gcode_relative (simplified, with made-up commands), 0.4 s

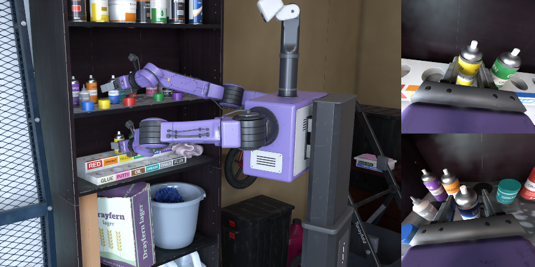R 735 120 1215, 96 2 -27, 2 -100 0, 62. L 758 59 968, 94 -29 -17, -29 -96 0, 41. Base. Camera -499 1412 1422, 52 -83 -22, -85 -53 0

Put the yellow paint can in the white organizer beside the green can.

T1 G91 G1 X0.6 Y0.1 Z0.6 A0.0 B0.0 C0.0 S35.1
T2 G91 G1 X-0.1 Y-0.2 Z-0.4 A0.0 B0.0 C0.0 S55.0
